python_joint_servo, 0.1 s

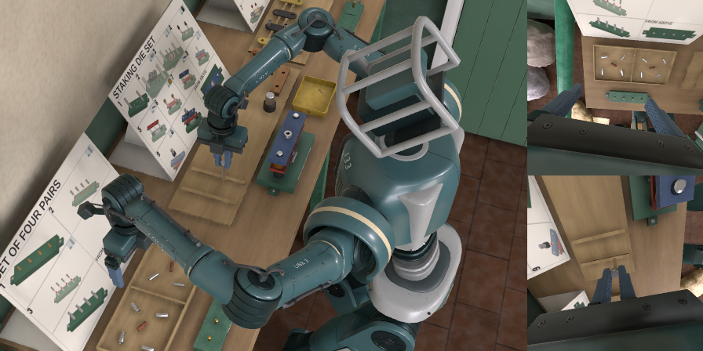R joints 104 8 -101 87 -75 83 -24, 442 30 144, 0 0 -100, -99 -17 0, 14. L joints -19 119 28 92 118 -95 15, 411 437 282, 0 0 -100, 0 -100 0, 110. Torso joints 387. Base. Camera -191 1102 1608, 28 -57 -77, -89 -46 2
right.servo_j([1.823, 0.145, -1.758, 1.512, -1.314, 1.444, -0.411])
right.gripper.move(0.014)
left.servo_j([-0.332, 2.077, 0.485, 1.603, 2.053, -1.653, 0.259])
left.gripper.move(0.110)
torso.move(0.387)
base.move(0.000, 0.000, 0.000)

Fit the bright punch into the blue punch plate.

right.servo_j([1.871, 0.289, -1.737, 1.681, -1.290, 1.473, -0.384])
right.gripper.move(0.000)
